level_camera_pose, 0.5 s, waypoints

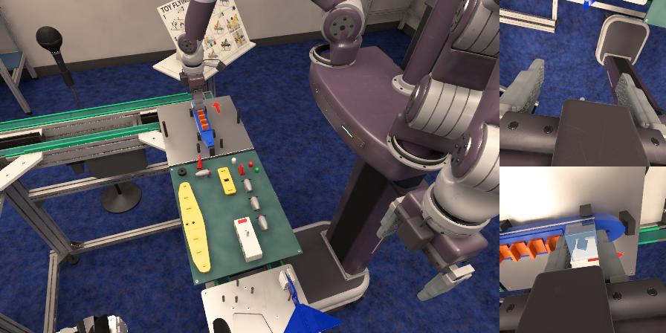R -158 684 897, 0 100 0, -32 0 95, 35. L 256 451 216, 0 100 0, -32 0 95, 94. Base. Camera 1685, 2 75 66, 100 -3 0
R460671474500600500468500595035 L564613304500600500468500595094 B500500500

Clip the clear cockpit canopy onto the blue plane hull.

R460670474501600500469501595034
